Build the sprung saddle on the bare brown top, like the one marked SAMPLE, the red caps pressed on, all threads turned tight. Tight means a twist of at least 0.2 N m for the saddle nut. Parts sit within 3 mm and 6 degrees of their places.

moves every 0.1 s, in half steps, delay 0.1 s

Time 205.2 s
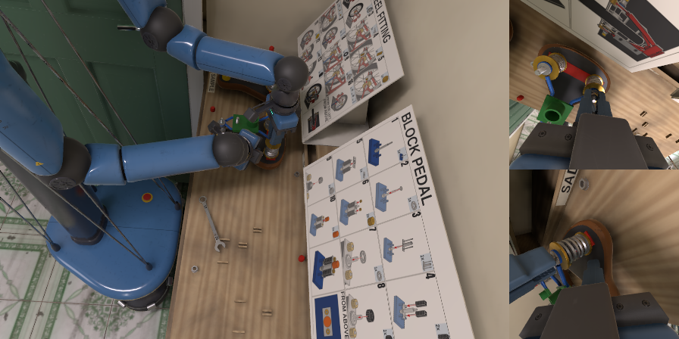C559 R524703389535576555460565435000e428647336 L536688387500600499510499400012e463635421

L502502500502618500500
L502502500502618498500
L502502500500618498500
L502502500500618500500
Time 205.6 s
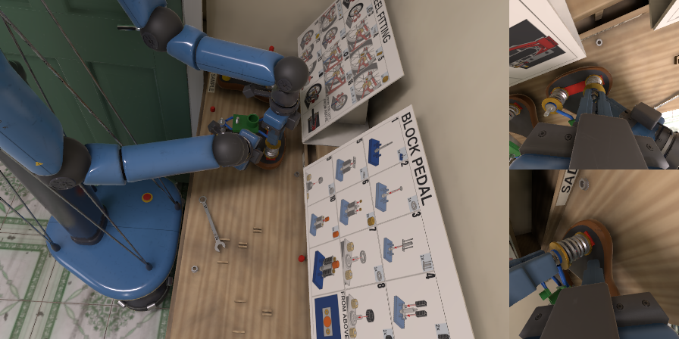C559 R524703389535576555460565435000e428647336 L536688388500600500429500430012e463635421

L502502500500618500500
L502502500500618498500
L502502500500618498500
L502502500500618500500
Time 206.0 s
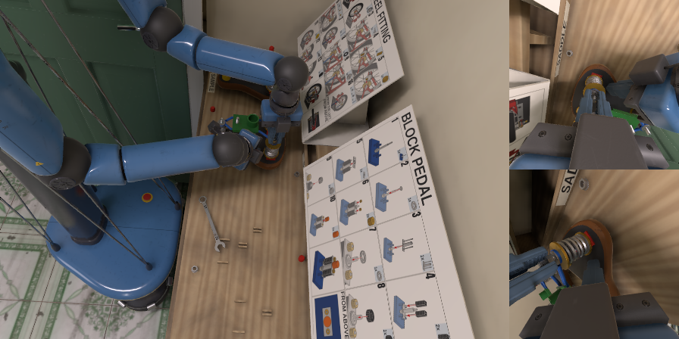C559 R524703389535576555460565435000e428647336 L536688388500600499401500511012e463635421

L502502500500618500500
L502502500500618498500
L502502500500618498500
L502502500500618498500
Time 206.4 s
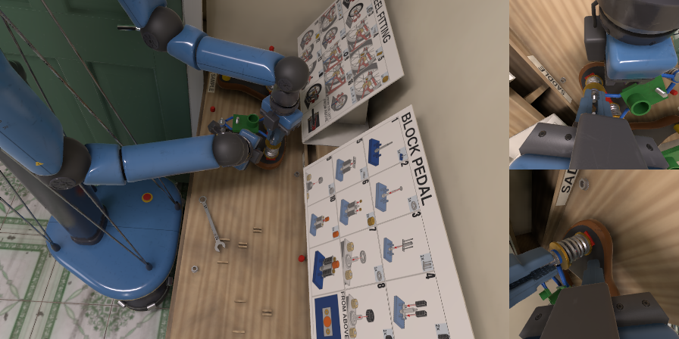C559 R524703389535576555460565435000e428647336 L536688387500600500447500585012e463635421

L502502500500618498500
L502502500500610498510
L502502500500568500506
L502500500500524500500
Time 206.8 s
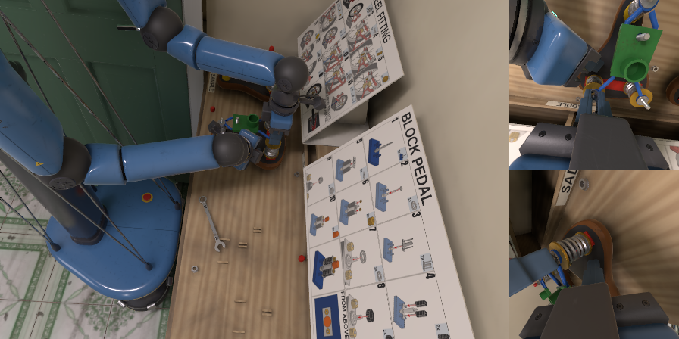C559 R524703389535576555460565435000e428647336 L536688387500600500517500599012e463635421

hold
hold
hold
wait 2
L500502500500452500500
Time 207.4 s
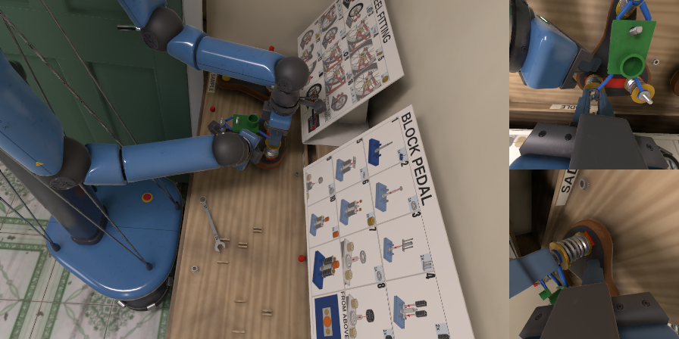C559 R524703389534576555460565435000e428647336 L536688387500600500519500598018e463635421

L500502500500402500500
L500500500500384500500
L500500500500382500500
L500500500500382500500
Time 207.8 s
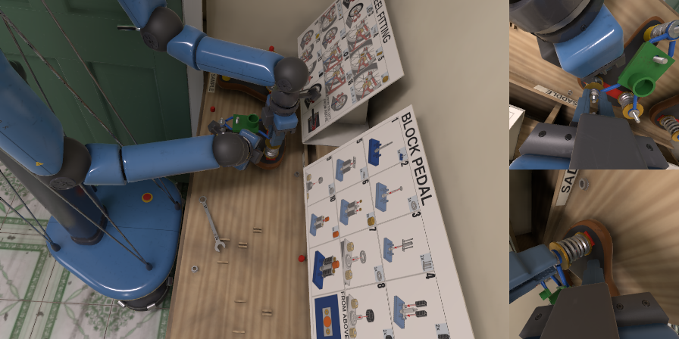C559 R524703389534576555460565435000e428647336 L536688387501600500452501588018e463635421

L500500500498382500500
L502500502498382500500
L502500502500382502500
L502500500500382502500
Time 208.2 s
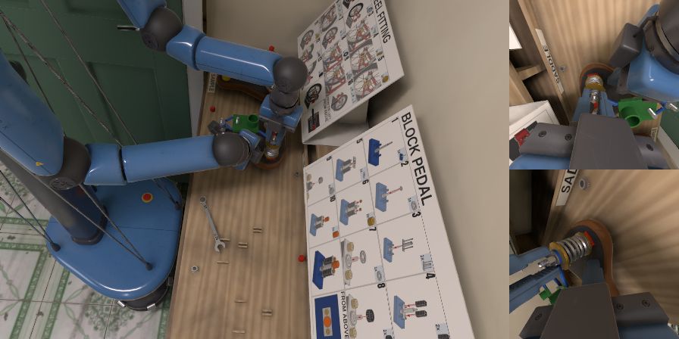C559 R524703389534576555460565435000e428647336 L536688388501600499402501517018e463635421

L500500500500382500500
L500500500500382500500
L500500500498382500500
L500500500498382500500
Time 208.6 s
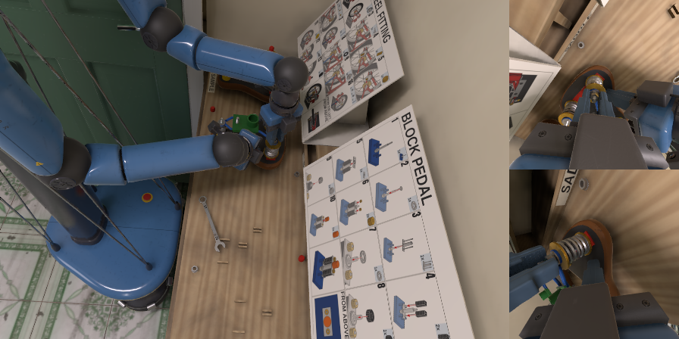C559 R524703389534576555460565435000e428647336 L536688388501600500425500434018e463635421

L500500500500382502500
L502500500500382502500
L502500500500382500500
L500500500500380500500
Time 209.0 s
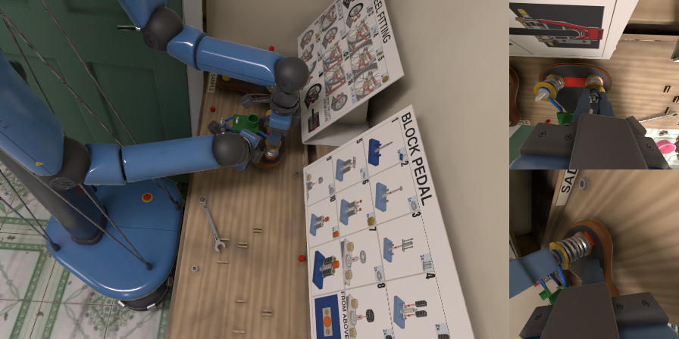C559 R524703389534576555460565435000e428647336 L536688388500600500504500400018e463635421

L500500500498382500500
L500500500498382500500
L500500500500382500500
L500500500500382500500
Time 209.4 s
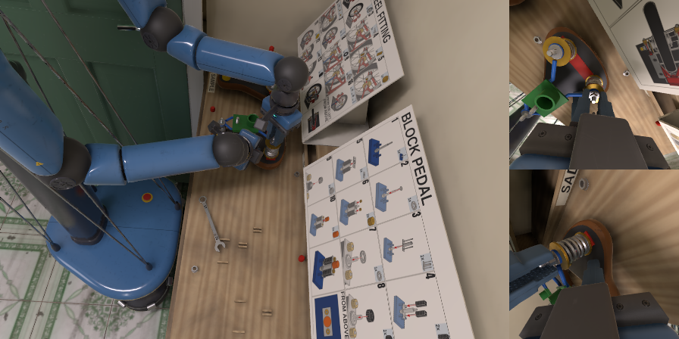C559 R524703389534576555460565435000e428647336 L536688388500600499581499441018e463635421

L500500500500382500500
L500500500498382500500
L502500500498382500500
L502500500500382502500
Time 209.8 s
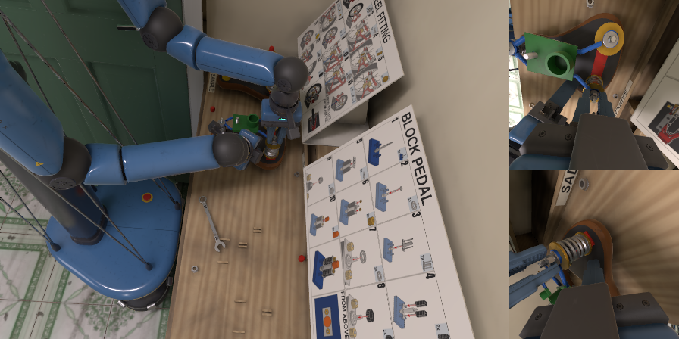C559 R524703389534576555460565435000e428647336 L536688388501600499597500526018e463635421

L502500500500390502489
L500500500500432500500
L500500500500476500500
L500500500
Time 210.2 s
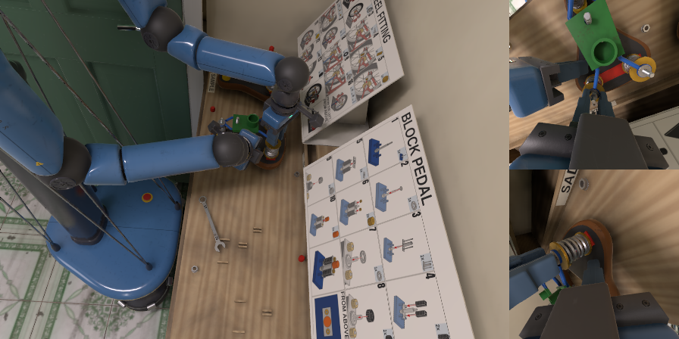C559 R524703389534576555460565435000e428647336 L536688388500600500562500578018e463635421

hold
hold
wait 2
L500500502500550500500
L500500502500600498500
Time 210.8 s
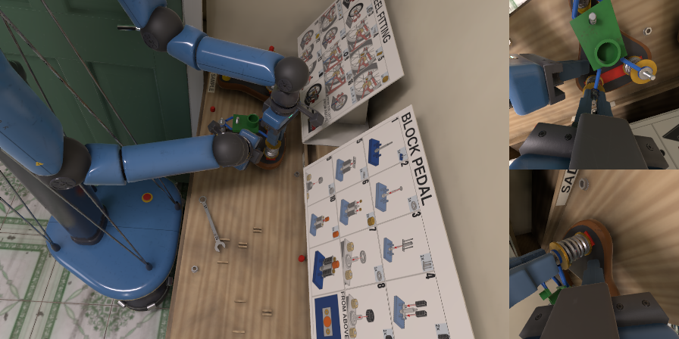C559 R524703389534576555460565435000e428647336 L536688387500600500566500575014e463635421

L502500502500616498500
L502500502502618500500
L502500502502618500500
L502500502500618500500
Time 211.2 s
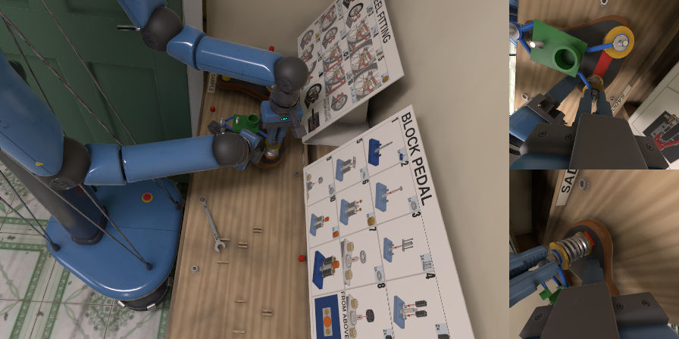C559 R524703389534576555460565435000e428647336 L536688387500600500600500498014e463635421

L502500502500618498500
L502500502502618498500
L502500502502618498500
L502500502500618500500
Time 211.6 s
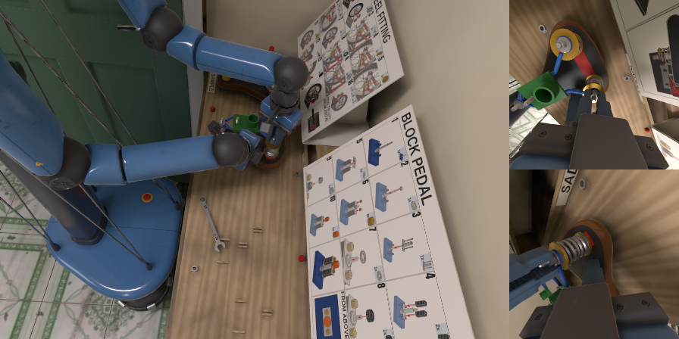C559 R524703389534576555460565435000e428647336 L536688387500600500561500421014e463635421

L502500502500618500500
L502500502500618498500
L502500500500618498500
L502500500500618500500
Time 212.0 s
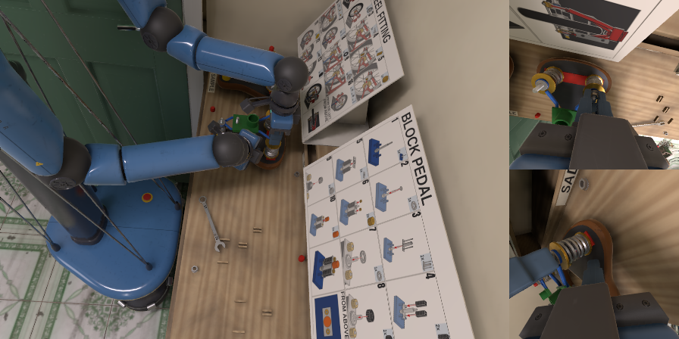C559 R524703389534576555460565435000e428647336 L536688387500600499477499403014e463635421

L502500500500618500500
L502500500500618498500
L502500500500618498500
L502500500502618500500
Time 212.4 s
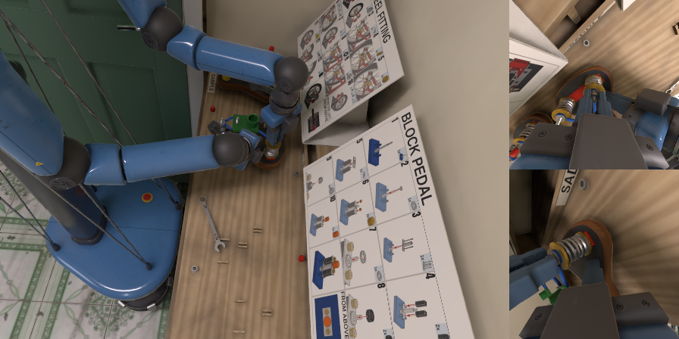C559 R524703389534576555460565435000e428647336 L536688388500600499410500457014e463635421

L502500500502618500500
L502500500500618498500
L502500500500618498500
L502500500500618500500
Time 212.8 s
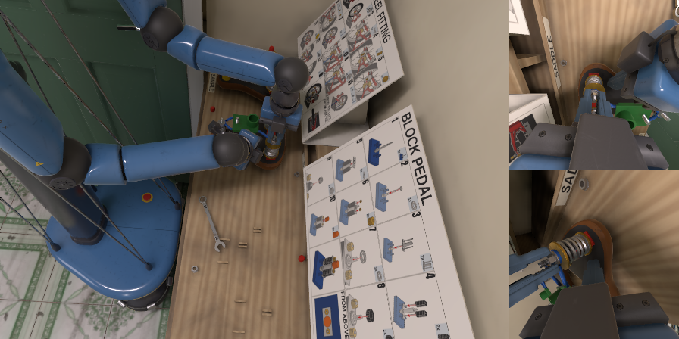C559 R524703389534576555460565435000e428647336 L536688388500600500410500543014e463635421

L502500500500618500500
L500500500500618498500
L500500500500618498500
L500500500500610500510
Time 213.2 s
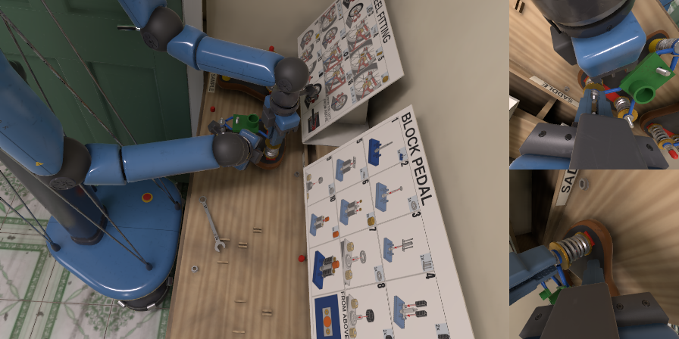C559 R524703389534576555460565435000e428647336 L536689387501600500477500597014e463635421

L500500500500570500504
hold
L500502500500504500500
hold
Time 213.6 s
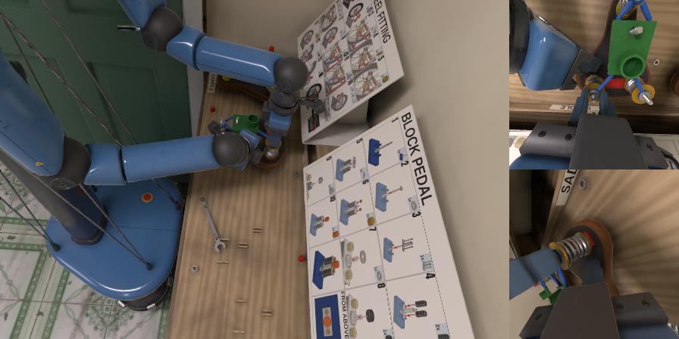C559 R524703389534576555460565435000e428647336 L536688387501600500519500598021e463635421

L502500500
hold
hold
hold
L500500500500450500500
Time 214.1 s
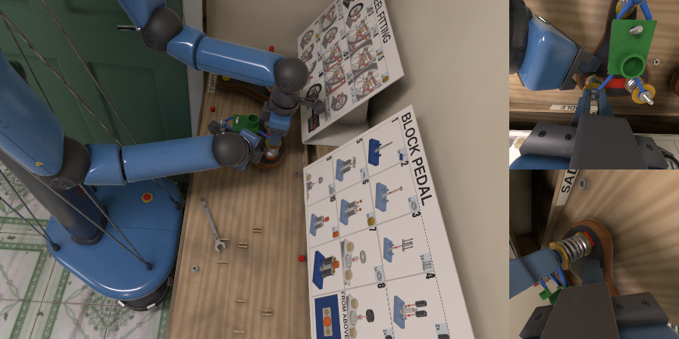C559 R524703389534576555460565435000e428647336 L536689387500600500519500598018e463635421

L500500500500402500500
L500500500500384500500
L500500502498382500500
L500500500498382500500
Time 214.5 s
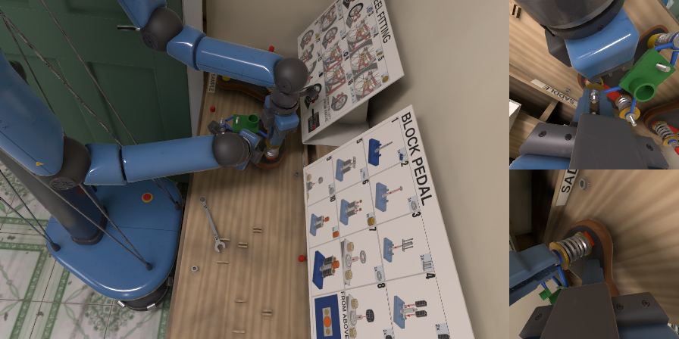C559 R524703389534576555460565435000e428647336 L536689388501600500442501582018e463635421

L500500500500382502500
L502500500500384502500
L502500500500384500500
L500500500500382500500
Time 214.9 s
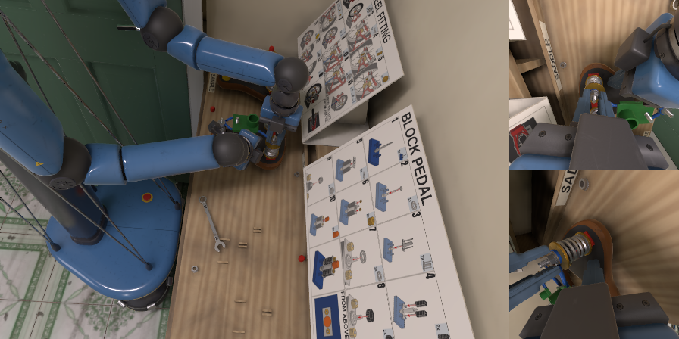C559 R524703389534576555460565435000e428647336 L536689388500600500400500507018e463635421

L500500500500382500500
L500500500498384500500
L500500500498384500500
L500500500500382502500
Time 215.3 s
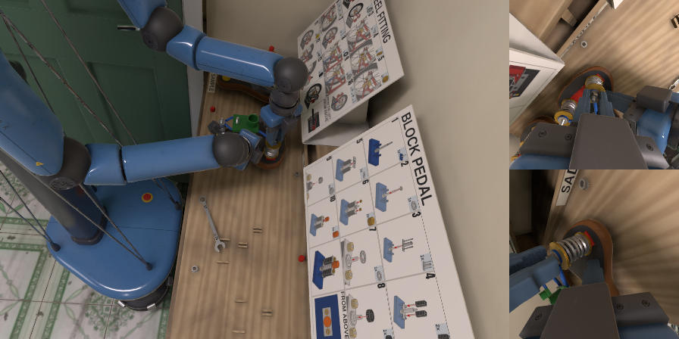C559 R524703389534576555460565435000e428647336 L536689388501600499431500427018e463635421

L502500500500382502500
L502500500500382500500
L500500500500382500500
L500500500498384500500
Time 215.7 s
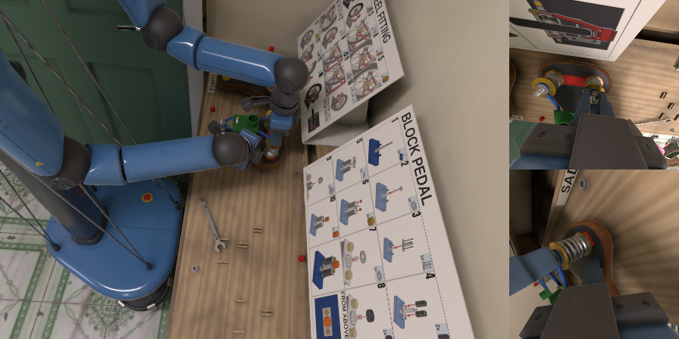C559 R524703389534576555460565435000e428647336 L536689387500600500513500401018e463635421

L500500500498384500500
L500500502500382500500
L500500500500382500500
L502500500500384500500
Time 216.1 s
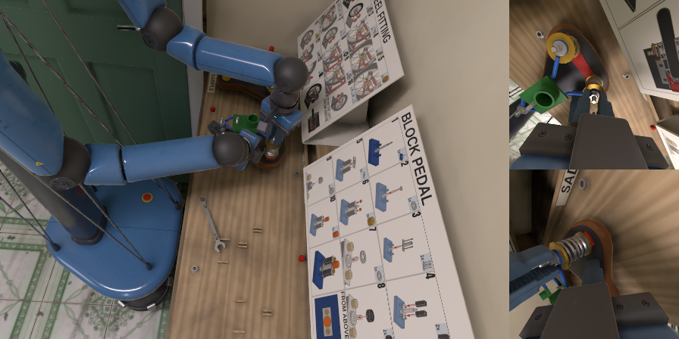C559 R524703389534576555460565435000e428647336 L536689388501600500585499448018e463635421

L502500500498384500500
L500500500498382500500
L500502500500382502500
L500500500500382502500
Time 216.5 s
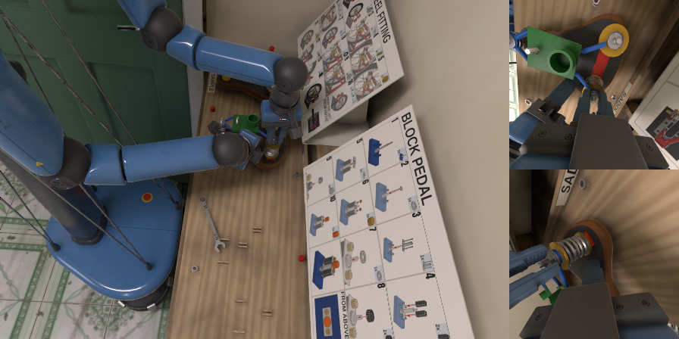C559 R524703389534576555460565435000e428647336 L536689388500600500595500533018e463635421

L502500500500390500482
L500500500500432500500
L500500500500476500500
hold
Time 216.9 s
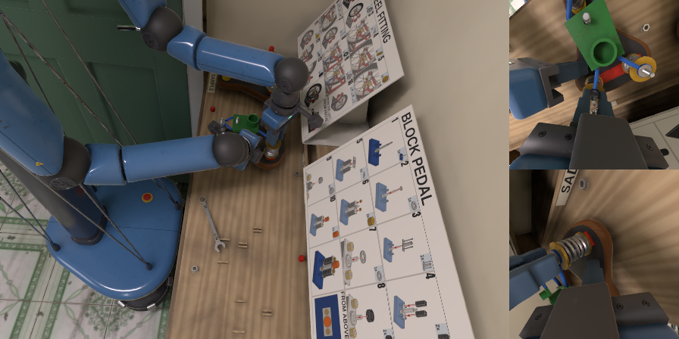C559 R524703389534576555460565435000e428647336 L536689388500600500565500576018e463635421

hold
hold
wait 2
L502500500500546500500
L502500500500594500500
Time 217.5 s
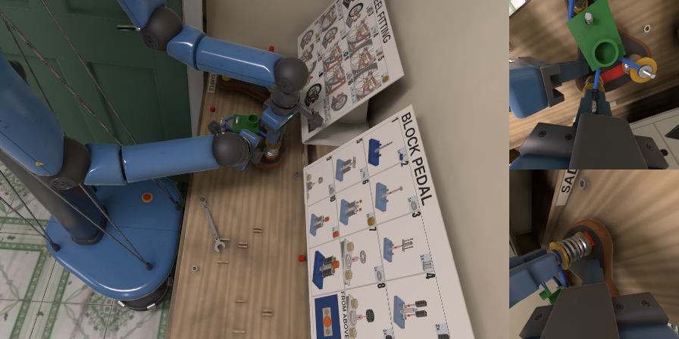C559 R524703389534576555460565435000e428647336 L536689387500600500568500573012e463635421

L502500500500610500500
L502500502500610498500
L502500502500610498500
L502500502500610500500
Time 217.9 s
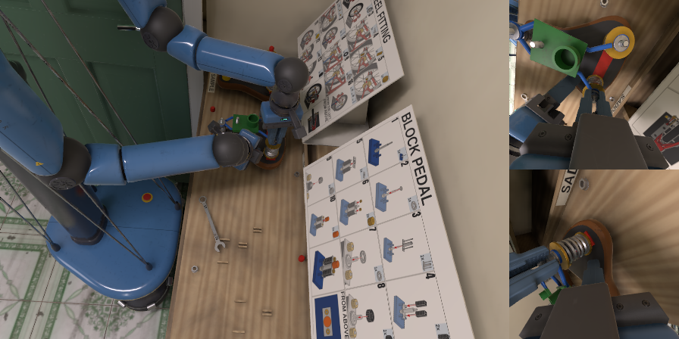C559 R524703389534576555460565435000e428647336 L536689387500600499600500500012e463635421

L502500502500610500500
L502500500500610498500
L502500500500610498500
L502500500500610498500
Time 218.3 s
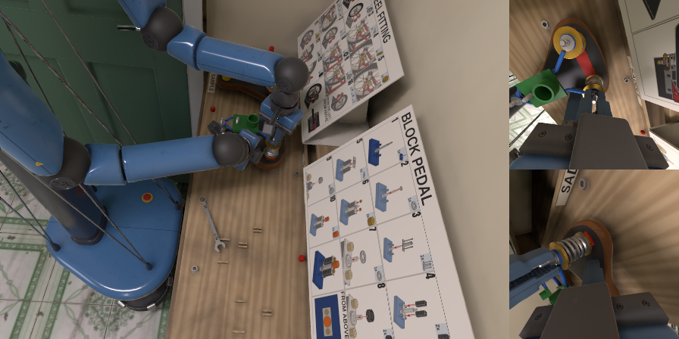C559 R524703389534576555460565435000e428647336 L536689387500600499567500426012e463635421

L502500500500610498500
L502500500500610498500
L502500502500612500500
L502500500502604500500
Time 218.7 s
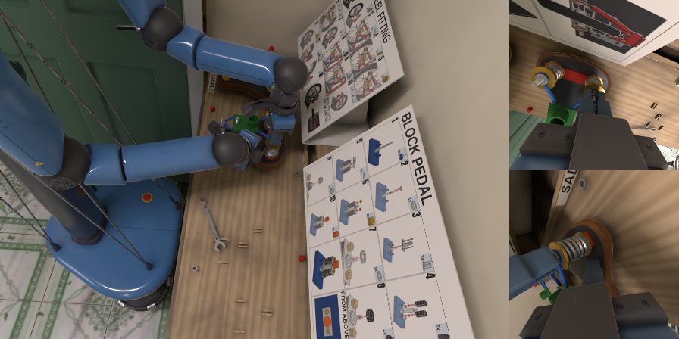C559 R524703389534576555460565435000e428647336 L536689387500600499491499400012e463635421

L502500500502566498500
hold
hold
L502500500500502500500
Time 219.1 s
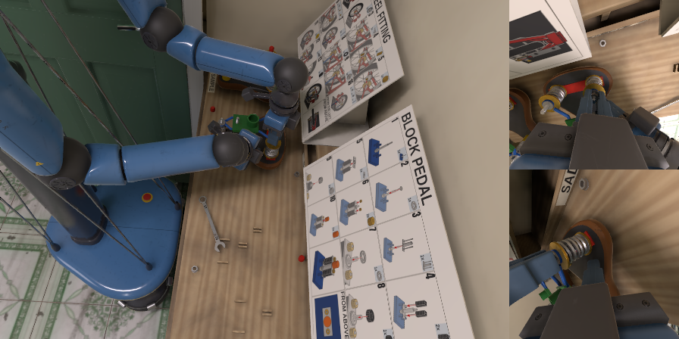C559 R524703389534576555460565435000e428647336 L536689387500600500454500411012e463635421

hold
L502500500500508500500
L502500500500542500500
L502500500500580500500
L502500500500598500500
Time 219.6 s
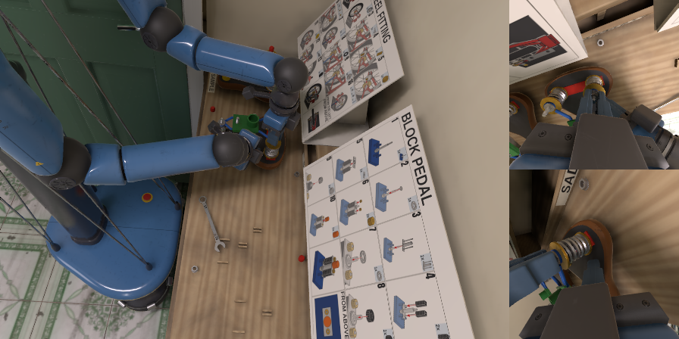C559 R524703389535576555460565435000e428647336 L536689387500600500436500423012e463635421

L502500500500594500500
L502500500500560500500
hold
hold
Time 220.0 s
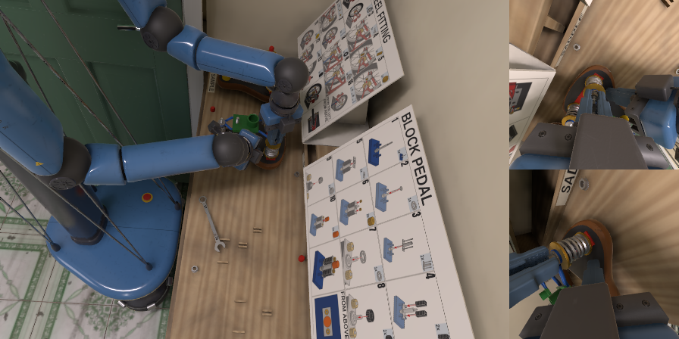C559 R524703389535576555460565435000e428647336 L536689387500600500406500466012e463635421

hold
L502500500500544498500
L502500500500586498500
L502500500500600500500
